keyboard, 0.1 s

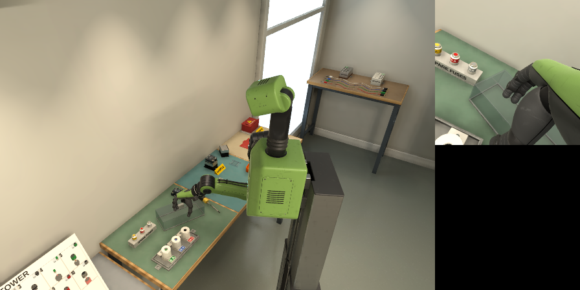R -149 1104 1158, -13 99 -11, -83 -5 55, 60, tips 15 9 124, 24 84 125, 7 84 126, -10 40 66. Base. Camera 1219, 1 53 85, 100 -2 0

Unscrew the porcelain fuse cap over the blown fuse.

> d2 f1 s9 i1 q3 l1
